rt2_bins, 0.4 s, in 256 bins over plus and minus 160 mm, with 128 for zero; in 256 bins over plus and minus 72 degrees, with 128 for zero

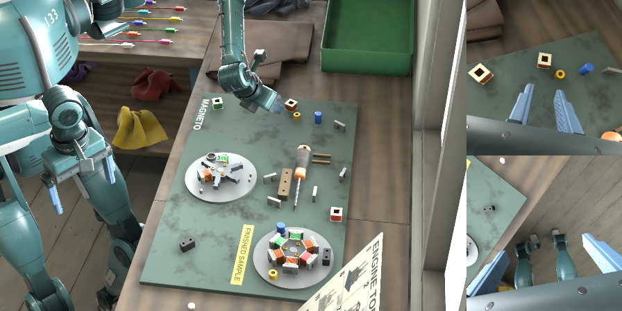R 408 -84 256, 0 0 -100, 0 -100 0, 110. L 300 512 75, -6 62 -78, 99 11 1, 31. Base. Camera 1441 -524 1301, -58 46 -67, 65 76 -5

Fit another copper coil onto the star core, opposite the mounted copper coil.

0 128 128 128 128 128 128 0 123 154 120 137 129 133 182 128 128 128
